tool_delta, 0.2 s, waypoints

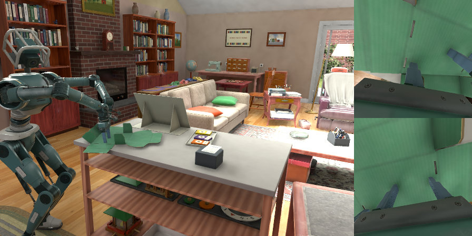R -453 593 1665, 10 99 0, -3 0 -100, 80. L -499 583 1812, -7 97 -23, -2 -23 -97, 0. Base. Camera 608, 0 26 97, 100 -2 0

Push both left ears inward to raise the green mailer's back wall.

R498500518500500500500 L517462487502507500500 B500500500
